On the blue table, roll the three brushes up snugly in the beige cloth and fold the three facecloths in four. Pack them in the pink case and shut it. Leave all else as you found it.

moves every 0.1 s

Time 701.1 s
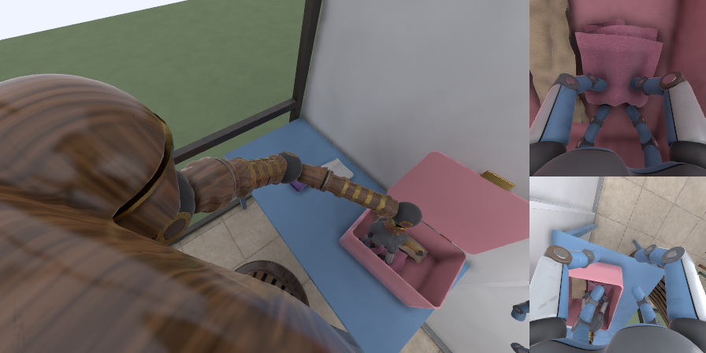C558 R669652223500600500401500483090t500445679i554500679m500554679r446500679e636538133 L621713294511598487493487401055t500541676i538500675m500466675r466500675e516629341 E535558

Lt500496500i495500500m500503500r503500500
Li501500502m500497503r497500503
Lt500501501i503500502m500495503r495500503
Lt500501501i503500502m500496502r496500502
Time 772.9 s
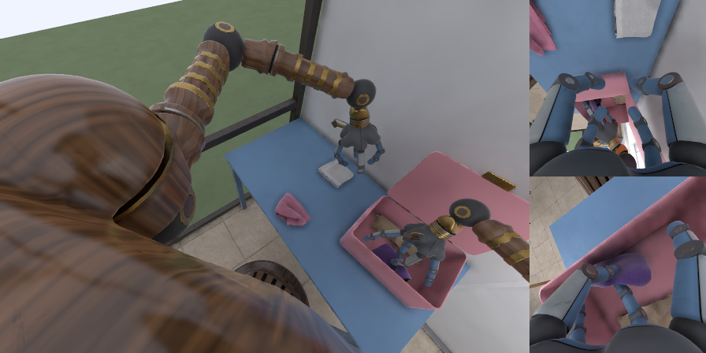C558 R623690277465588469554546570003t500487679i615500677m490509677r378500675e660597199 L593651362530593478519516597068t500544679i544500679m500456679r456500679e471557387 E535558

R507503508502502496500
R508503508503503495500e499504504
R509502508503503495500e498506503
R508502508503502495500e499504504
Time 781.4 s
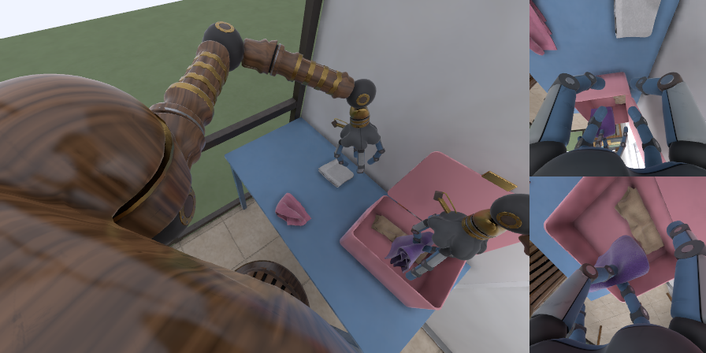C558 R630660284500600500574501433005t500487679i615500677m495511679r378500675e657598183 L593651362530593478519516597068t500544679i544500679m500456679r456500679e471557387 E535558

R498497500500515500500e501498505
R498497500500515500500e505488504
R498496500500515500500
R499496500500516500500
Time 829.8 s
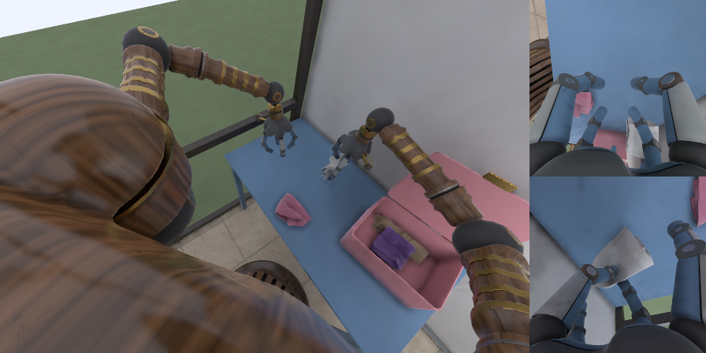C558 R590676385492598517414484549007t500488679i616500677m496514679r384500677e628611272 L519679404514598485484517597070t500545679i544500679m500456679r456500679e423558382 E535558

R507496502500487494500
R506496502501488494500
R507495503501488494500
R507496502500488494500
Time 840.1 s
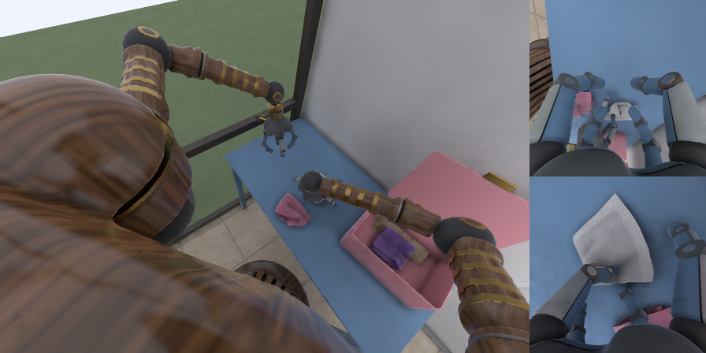C558 R562713360526591532442542430004t500488679i617500676m489511677r384500677e622616276 L519679404514598485484517597070t500545679i544500679m500456679r456500679e423558382 E535558

R499499497497500502500t500484500i522500488m511517501r478500487
R499499497497500502500t500484500i517500490m510522502r481500488
R498499497497500503500t500481501i513500490m506522503r484500488
R499499497497500503500t500490500m502512501r489500491
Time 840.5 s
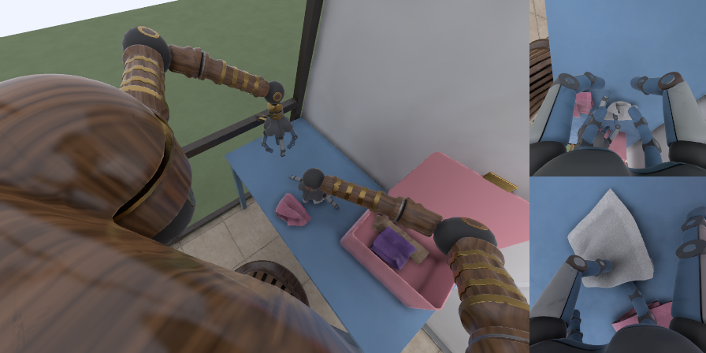C558 R561713360523593528441537428036t500472679i637500665m500528678r363500665e622616276 L519679404514598485484517597070t500545679i544500679m500456679r456500679e423558382 E535558

R499499497497500502500t500496500i506500495m500504501
R499498497497500502500i505500496m499499500r497500498
R498498497497500503500i505500496
R499499497497500503500i505500496
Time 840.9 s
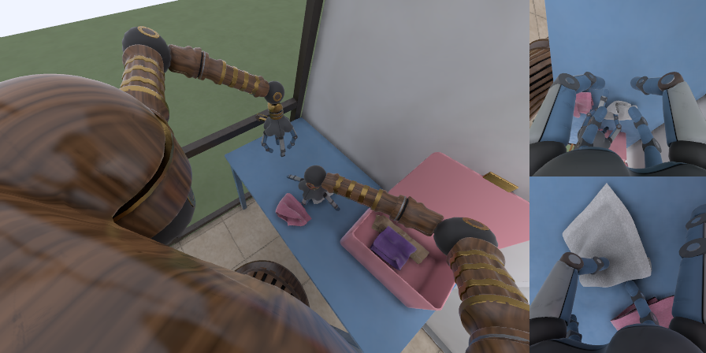C558 R560714359519595523440530426050t500465679i642500662m500535679r353500657e622616276 L519679404514598485484517597070t500545679i544500679m500456679r456500679e423558382 E535558

R499499497497500503500i504500496
R499498497497500503500
R498498497497500502500i504500496
R498498497497500502500i503500497
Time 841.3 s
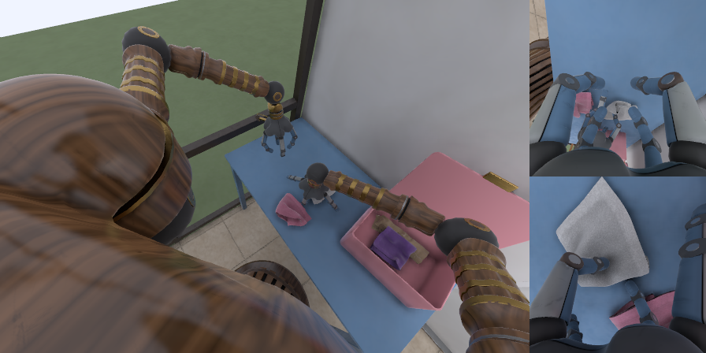C558 R559714358515597519439524425050t500465679i642500661m500534679r354500658e622616276 L519679404514598485484517597070t500545679i544500679m500456679r456500679e423558382 E535558

R498498497497500503500
R499498496497500503500
Ri503500497
hold
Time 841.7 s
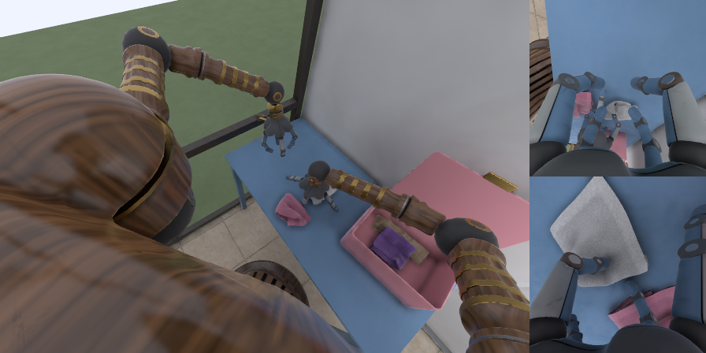C558 R559714357512598515438519424050t500465679i641500662m500534679r354500658e622616275 L519679404514598485484517597070t500545679i544500679m500456679r456500679e423558382 E535558

Ri503500497
Ri503500497
Ri506500494
Rt500501500
R500498499
R500493499
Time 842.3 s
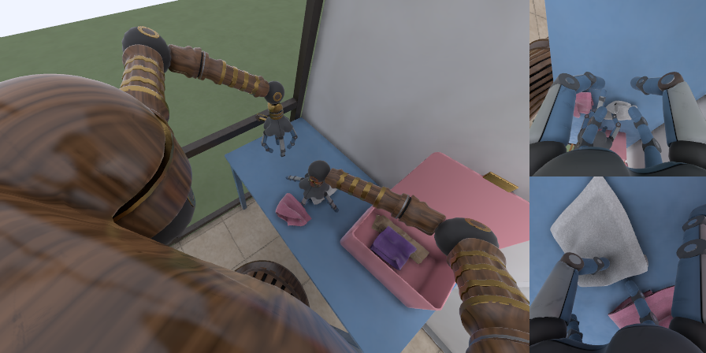C558 R559714357512598515438519424049t500466679i640500663m500534679r354500658e622616275 L519679404514598485484517597070t500545679i544500679m500456679r456500679e423558382 E535558

R500487498
R500485498
R501485499
R504484500499501500500
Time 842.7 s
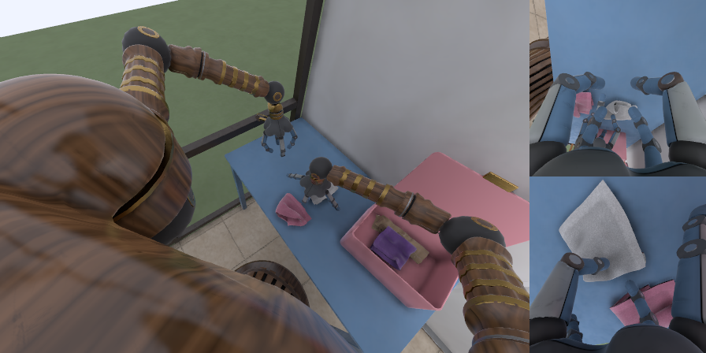C558 R559708357512598515438519424049t500466679i640500663m500534679r354500658e624614276 L519679404514598485484517597070t500545679i544500679m500456679r456500679e423558382 E535558

R508482501
R513480503499502501500t500499500
R517479504499504502500
R520479504499505502500
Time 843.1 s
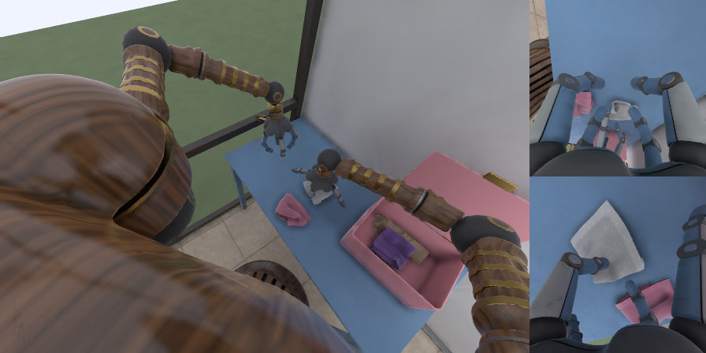C558 R565699358511599513434517427050t500465679i640500663m500534679r354500658e627610275 L519679404514598485484517597070t500545679i544500679m500456679r456500679e423558382 E535558

R519479504498504501500
R519479505498504501500
R518480504499504501500
R511487502
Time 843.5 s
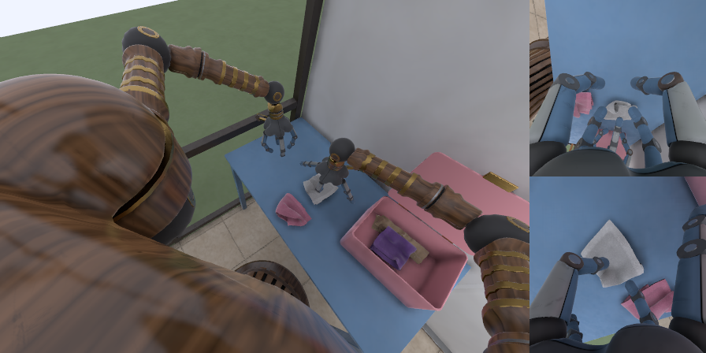C558 R573691361510599510430514431050t500465679i640500663m500534679r354500658e631605273 L519679404514598485484517597070t500545679i544500679m500456679r456500679e423558382 E535558

R503495499
hold
hold
R492505498500502499500m500501500
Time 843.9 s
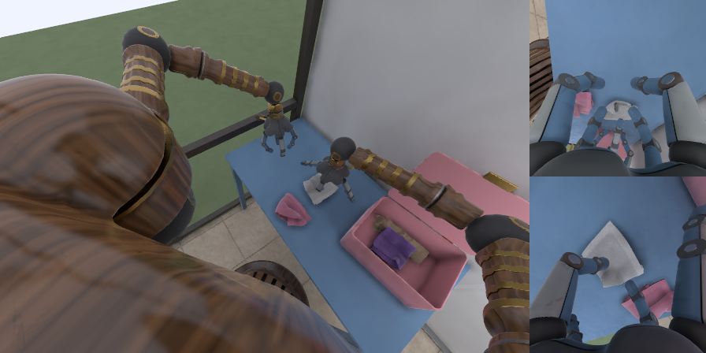C558 R573691361510599510429515431050t500465679i640500663m500534679r354500658e632605273 L519679404514598485484517597070t500545679i544500679m500456679r456500679e423558382 E535558

R484511498501504499500
R480514497501505499500
R481513497501506498500
R481513497502505498500
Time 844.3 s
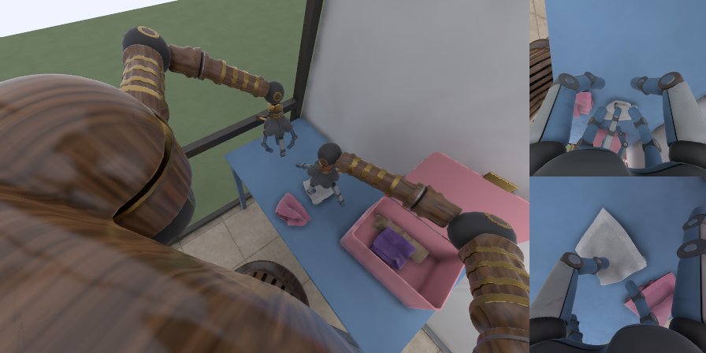C558 R564698360513599510424517437051t500465679i640500663m500535679r354500658e626609277 L519679404514598485484517597070t500545679i544500679m500456679r456500679e423558382 E535558

R482514497502505499500
R486514498502504499500
R490514498501503499500
R495514498
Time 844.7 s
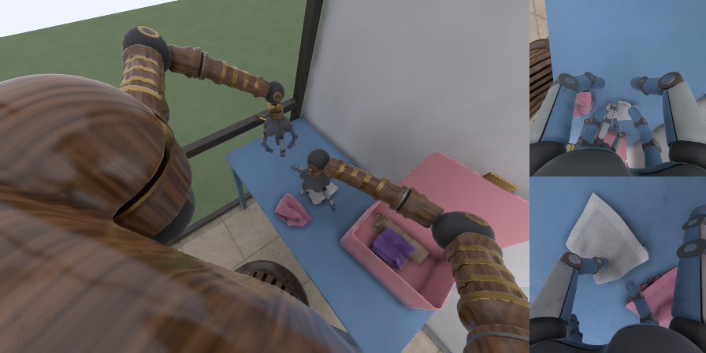C558 R559705360516598511421519441051t500465679i640500663m500535679r354500658e620614279 L519679404514598485484517597070t500545679i544500679m500456679r456500679e423558382 E535558

R499515498
R501516498
R500515499
R500510499
